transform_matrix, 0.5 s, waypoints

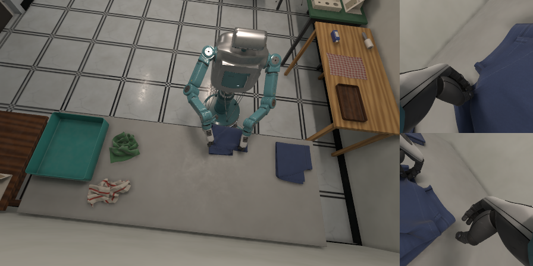R 675 -170 922, 0 -1 -100, 94 33 0, 30, tips 15 24 124, 21 69 126, 4 69 125. L 659 80 831, 0 0 -100, -100 0 0, 0, tips 16 -43 123, 21 -56 125, 4 -53 123. Base. Camera 1156 -268 2195, -39 2 -92, -9 99 6
right matrix: -0.330 0.944 0.004 0.675 0.944 0.330 -0.007 -0.170 -0.008 0.002 -1.000 0.922; gripper: 0.030; thumb: 0.015 0.024 0.124; index: 0.021 0.069 0.126; middle: 0.004 0.069 0.125
left matrix: -0.001 -1.000 -0.004 0.659 -1.000 0.001 -0.004 0.080 0.004 0.004 -1.000 0.831; gripper: 0.000; thumb: 0.016 -0.043 0.123; index: 0.021 -0.056 0.125; middle: 0.004 -0.053 0.123
base: 0.000 0.000 0.000

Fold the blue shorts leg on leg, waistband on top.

right index: 0.021 0.069 0.125
left matrix: -0.001 -1.000 -0.004 0.659 -1.000 0.001 -0.004 0.086 0.004 0.004 -1.000 0.843; thumb: 0.017 -0.056 0.117; index: 0.020 -0.044 0.121; middle: 0.004 -0.051 0.123
